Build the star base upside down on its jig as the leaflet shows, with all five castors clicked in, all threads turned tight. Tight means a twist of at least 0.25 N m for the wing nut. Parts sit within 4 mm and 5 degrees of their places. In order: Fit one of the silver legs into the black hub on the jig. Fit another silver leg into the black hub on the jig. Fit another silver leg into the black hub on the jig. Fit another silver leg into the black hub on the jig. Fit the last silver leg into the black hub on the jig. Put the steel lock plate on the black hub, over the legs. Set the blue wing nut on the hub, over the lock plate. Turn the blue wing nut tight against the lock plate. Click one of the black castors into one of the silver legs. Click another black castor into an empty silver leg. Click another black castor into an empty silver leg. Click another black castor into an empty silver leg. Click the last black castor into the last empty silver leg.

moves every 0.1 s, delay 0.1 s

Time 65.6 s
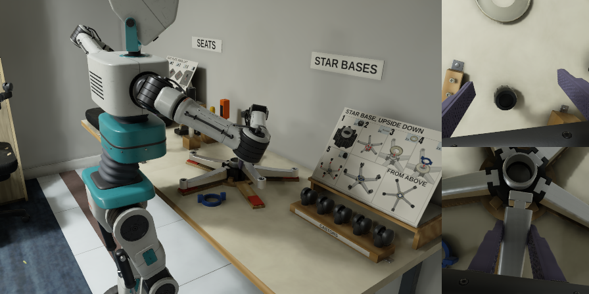C521 R526650591489593536596500528037e522590492 L405643705504597524554478581128e347530673

L465501530507532513500
L464504531506532513500
R500499499499500500500 L463508531505531513500
L464516531505526512500
L467524529504520509500e503516511
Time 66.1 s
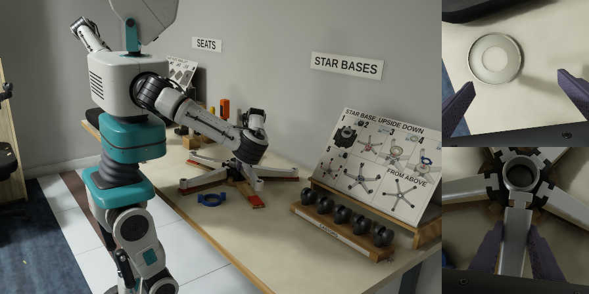C521 R525653593489592537596500528037e522592494 L385645722498594533595491531128e349522671

L478529519502512506500e499522512
L489526509501505503500
L497515503
L500505501
hold
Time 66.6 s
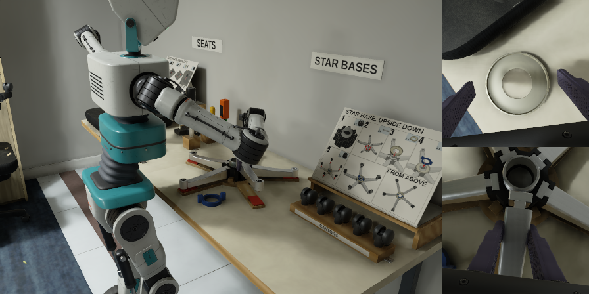C521 R525653593489593536596500528037e522592494 L374658730496593537599500510128e350531676

hold
hold
R498501500499501500500
R496502500499502499500
R497504500
R499504500
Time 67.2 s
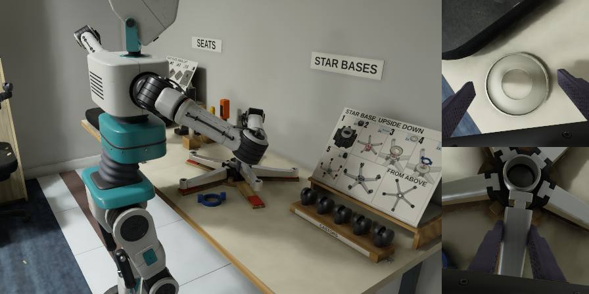C521 R524654593490593536596500526037e522592494 L374658730496593537599500511128e350531676

R500505500
R500505500
R500504500
R500504500
R500505499
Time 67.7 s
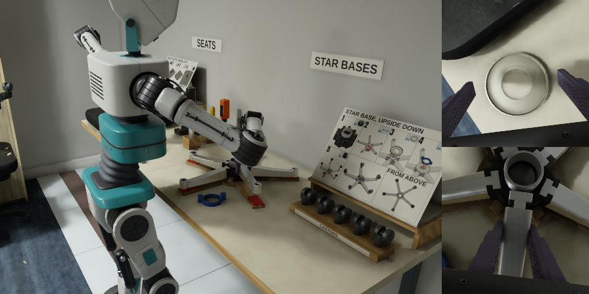C521 R524657593491593536597500526037e521593494 L374658730496593537599500511128e350531676

R500505499
R500505499
R500505500
R500505500
R499505500
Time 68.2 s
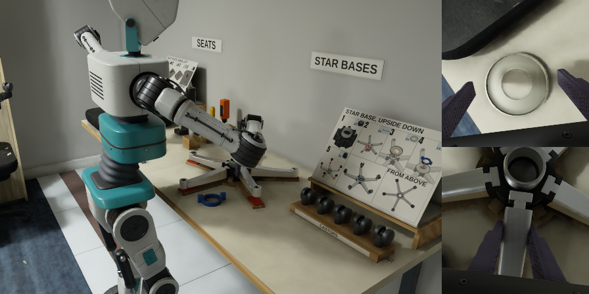C521 R524660593491593536597499526037e520594494 L374658730496593537599500511128e350531676

R499505500500501500500
R500504500
R500504499
R500505500
R500505500
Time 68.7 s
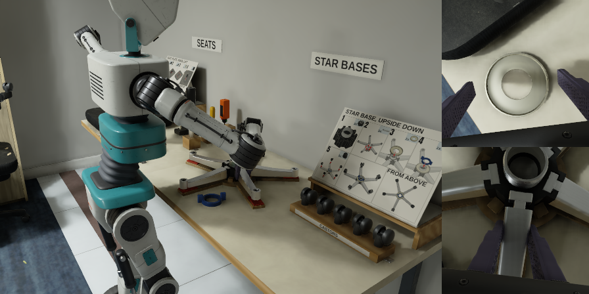C521 R524663593491593536597500525037e520596494 L374658730496593537599500511128e350531676

R500505500
R500505499
R500504499
R500502499
hold
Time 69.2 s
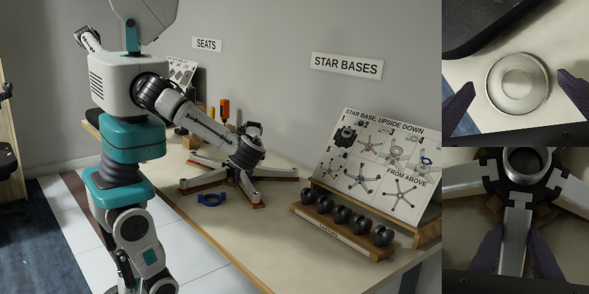C521 R524666593491593537597500525037e519597494 L374658730496593537599500511128e350531676

R500501500
hold
R500499500
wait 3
R500499500500500500516 L499510500
R500500500 L499520500
L499524500
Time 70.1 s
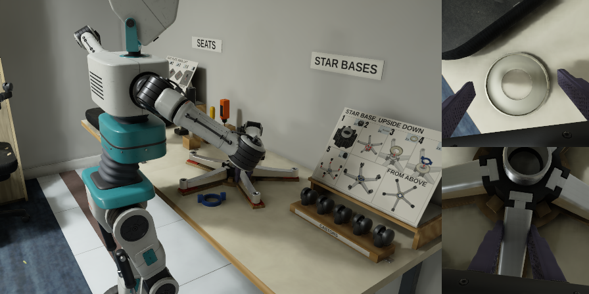C521 R524666593491593537597500525037e519597494 L374660730496593537599500511128e350533677

L499524499
L500521499
L500516500501500500460
L500509500500500500460
L500503500500500500460
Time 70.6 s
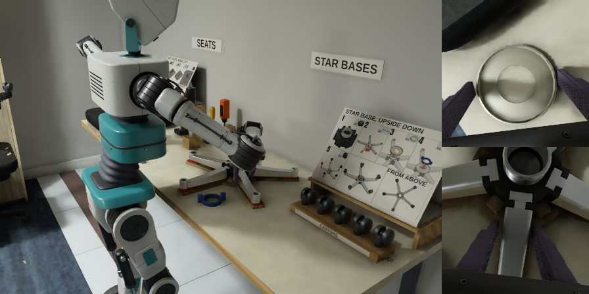C521 R524666593491593536597500525053e519597494 L374672730496593537599500511128e350543680

L500500500
L500500500500500500460
L500500500500500500490
L500500500500500500490
L500500500500500500490
R500498500 L500497500
R500487500 L500483500
R501474499 L502467499500501500500
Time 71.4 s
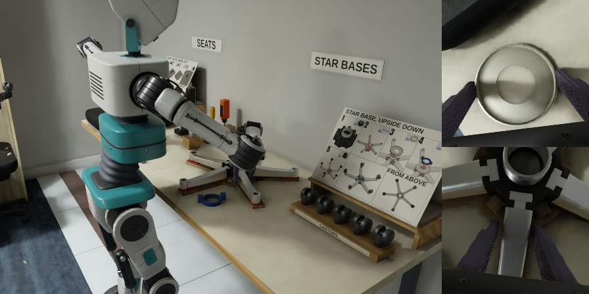C521 R524666593491593536597500525053e519597494 L373672730496593537599500511123e350544680

R504466495499501497500 L508458493500503500500
R509463489497501494500 L517456486500507500500e498464483
R519465477494502490500 L530462476500515500500
R527469465492503485500 L541472467500522500500
R532475458492503482500 L547483461500527500500
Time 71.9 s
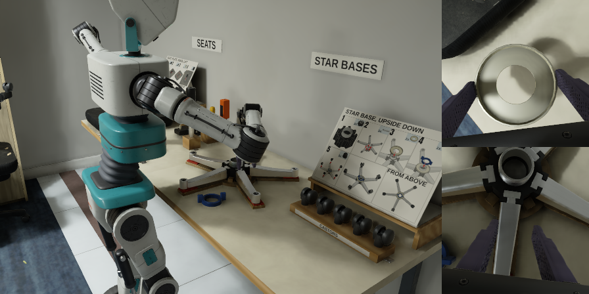C521 R529648587501595532597491523053e522588491 L382652724501593537600500498123e349526673

R534479457492503482500 L549491458500528500500
R533482459492503484500 L550497458500528500500e501506504
R530485462493502486500 L550500458499529499500e503511508
R524489469495501490500 L550500457499529499500e505513511
R517492478498501495500 L549499456500529500500
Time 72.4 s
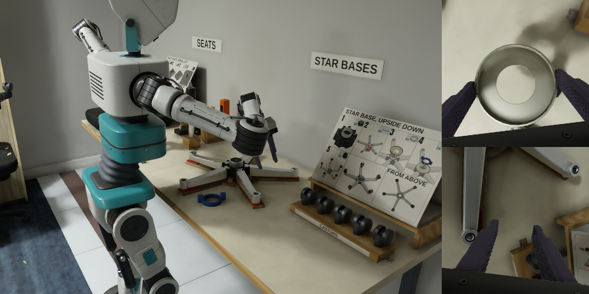C521 R547636565533592519590463521053e520579477 L410647703520593532585500447123e351525673

R509496489 L549499457500528500500
R502499497 L549500457499528499500
R500500500499500500500 L549500456499529499500
L549499457500528499500
L544499462500524499500
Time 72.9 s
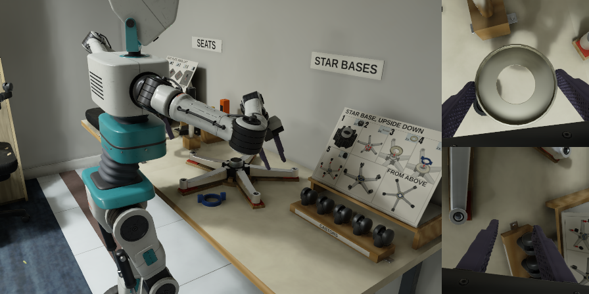C521 R552634560537591517589459522053e518576473 L438647679533593516543500410123e356541684

L538499467499520499500e505593500
L536498469499516499500e521579496
L536498469500511498500e533569492
L532500470500506499500e539557490
L529499473
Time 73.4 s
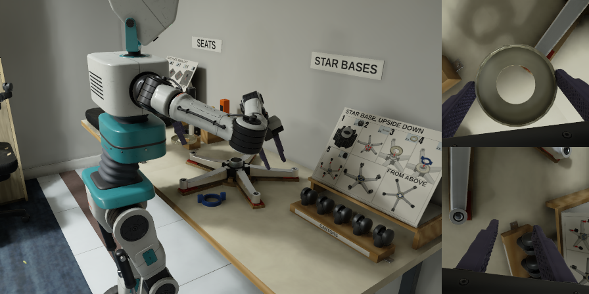C521 R552634560537591517589459522053e518576474 L460647661537593503510500400123e364588684

L528498476
L527499476
L527499476
L527499477
L527499477
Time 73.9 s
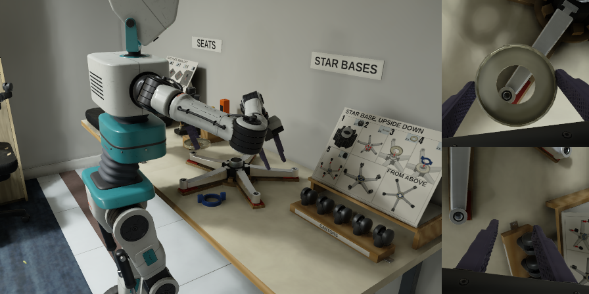C521 R552634560538591517589459522053e518576474 L476647648537593503508500400123e388607679

L526499476
L526499476e535512482
L527499476e533510481
L527499477e532506481
L526499477
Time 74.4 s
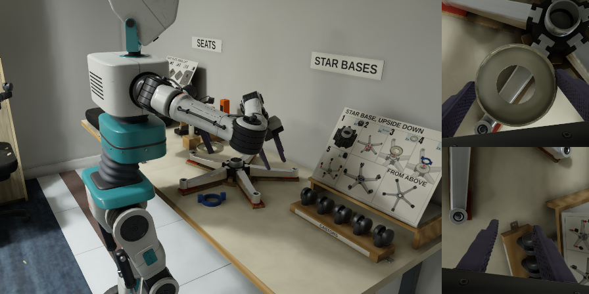C521 R552634560538591517589459522053e518576474 L492647635537593503508500400123e409614671

L526499476
L527499476
L527499477
L526500477
L525500478
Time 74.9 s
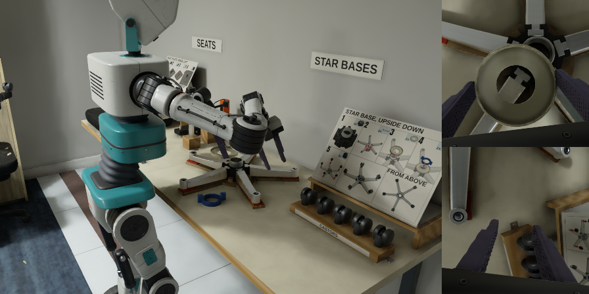C521 R552634560537591517589459522053e518576474 L508647623537593503508500400123e426614661

L523501480e520499479
L517502485
L508501492
hold
hold
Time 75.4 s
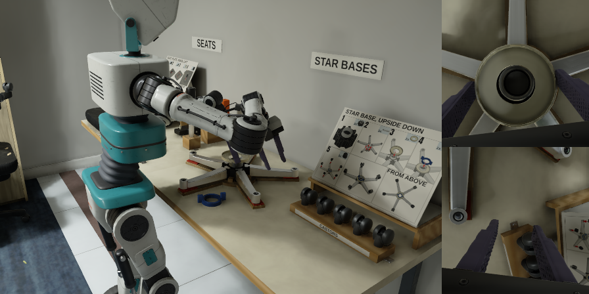C521 R552634560537591517589459522053e518576474 L518648614537593503508500400123e436613652

hold
L500500500
L501502501
L501504501
L500505500
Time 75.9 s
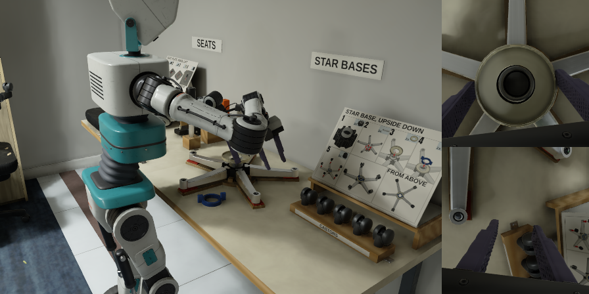C521 R552634560537591517589459522053e518576474 L519649614538593503508500400123e436613653

L500505500
L500505500
L500505500
L500504500
L500504500
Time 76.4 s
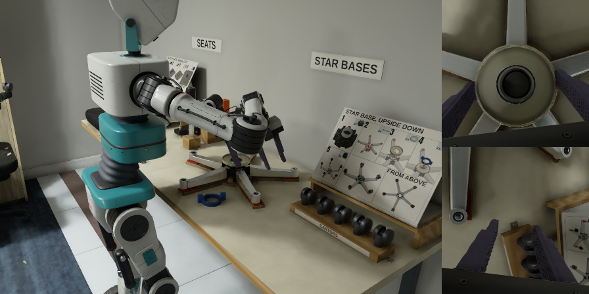C521 R552634560537591517589459522053e518576474 L519652614537593503508500400123e435614652

L500505500
L500505500
L500504500
L499504500
L499505500
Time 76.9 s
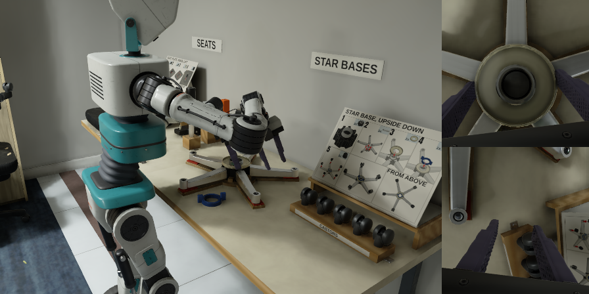C521 R552634560537591517589459522053e518576474 L519655614538593503508500400123e434615652

L500504500
hold
hold
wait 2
R498482501500500501500 L500500500500500500510
R493465505499500502500
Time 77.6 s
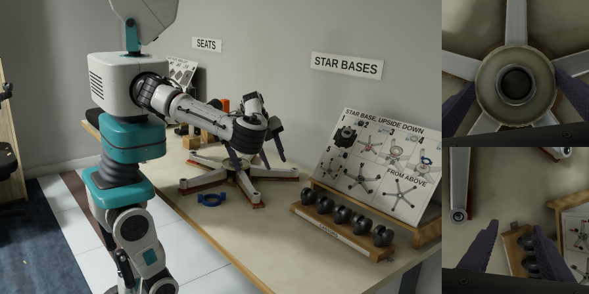C521 R552634560537591517589459522053e518576474 L519657614537593503508500400123e433615652

R481464517498500505500
R467472527497501507540
R452484523497501508540
R440496513497501508540e512497526
R436501501497501509540e508490515
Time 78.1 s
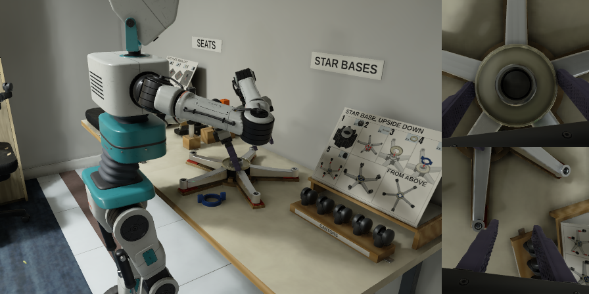C521 R537618568529595513592469522053e525574487 L519657615537593503508500400128e433615652

R436504492497500509540e505485507 L500497500
R439515488496500509540e503495507 L500485500
R444529488496501510500e501510507 L497473502
R456544490497501510500 L487471514502500500500
R469554493497501509500 L475475528503500501500
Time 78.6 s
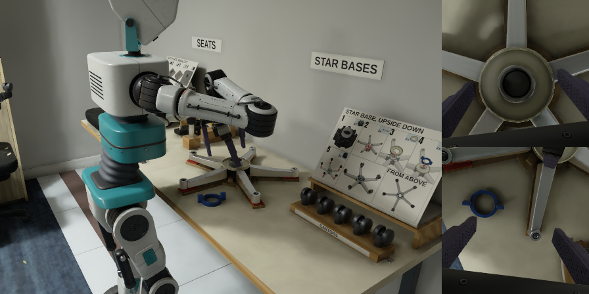C521 R504625563514599506596485523122e528572493 L518650615538593503508500400128e435613653

R480556496497500508500 L467481537504499501500e480489534
R488554498497500507500 L463486541505499501500e475481543
R494545498 L461490543505499502500e470478543
R498534499500500502500 L459493544505499503500
R499518500 L459494544505499502500
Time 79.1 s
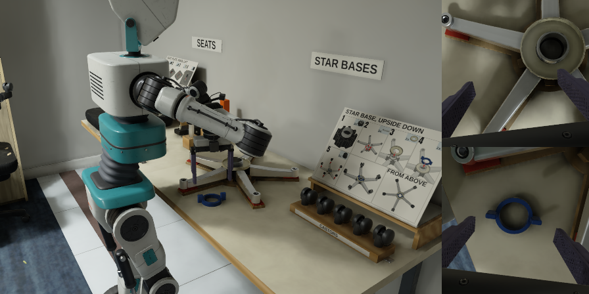C521 R493654560501600500597499522122e523587492 L500640634537592510509508401128e422606672

R500505500 L460494544505499502500
L460493544505498502500
L460493543505498502500
L462494541505499502500
L465495537504499502500
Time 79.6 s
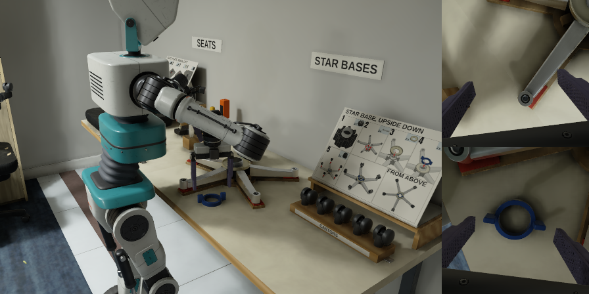C521 R493659560500600500597500522122e522588491 L476636657534592520511517402128e396596686

L473495530503500501500
L480496522
L489498511
Le496501499
hold
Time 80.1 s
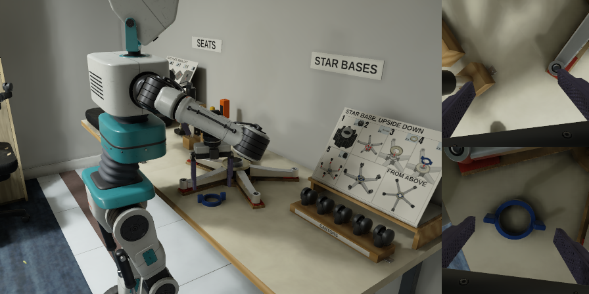C521 R493658560500600500597500522122e522588491 L462634670532592524510521403128e375583689

hold
R500512499 L500500501
R499525499
R499528499
R500523500500500500460
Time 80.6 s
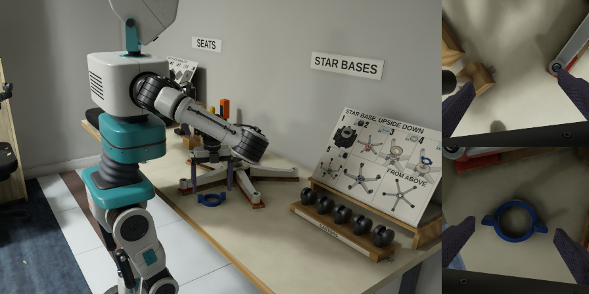C521 R493664560500600500597500522122e521590491 L462634671532592524511521403128e375584689

R500513500500501500460
R500504500501500500460
hold
R500500499500500500460
R500500500500500500490
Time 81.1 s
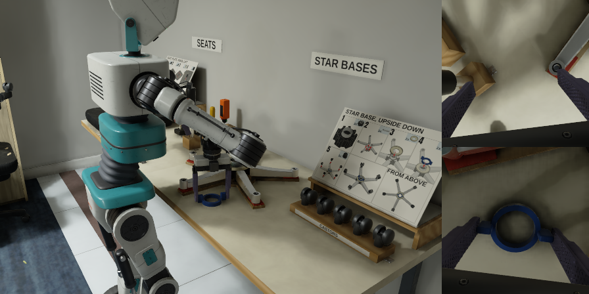C521 R493670560500600500597500522109e520593490 L462634671532592524511522403128e375584689

R500497500500500500490
R500485500500500500490
R501471502
R503462507500495500500
R506460513499489500500
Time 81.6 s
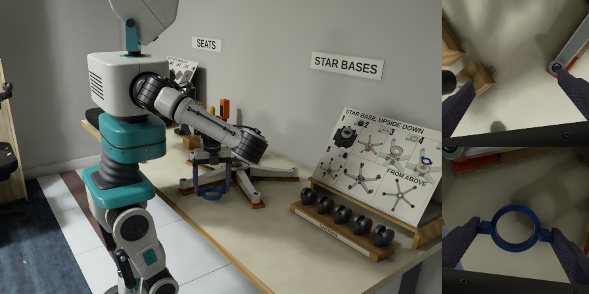C521 R493662561500600501597500523109e521590490 L462634671532592524511522403128e375584689

R512465524499479500500
R517472534500471500500
R521481540500468500500e513485537
R522489542500467500500
R523494544501467500500
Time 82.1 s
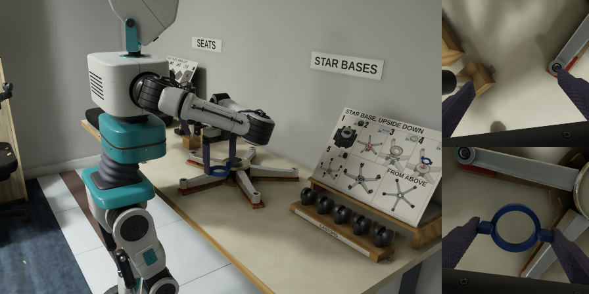C521 R501646578500600499575501566109e528582506 L462634671532592524511522403128e375584689

R523497545501468499500
R522500544501468499500
R522501542501470499500
R520501538501479499500
R518501534501488499500
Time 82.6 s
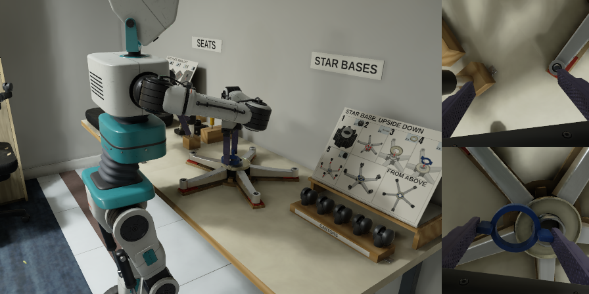C521 R512645602500600499526501597109e528578527 L462634671532592524511522403128e375584689

R515503528
R512504522
R507503512
hold
R500500500
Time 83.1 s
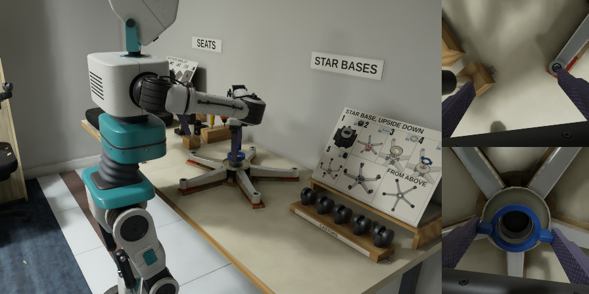C521 R518646614500600500519500598109e525577539 L463634671532592524511522403128e375584689

hold
hold
R500502500
R500504501
R500505501
R500506500
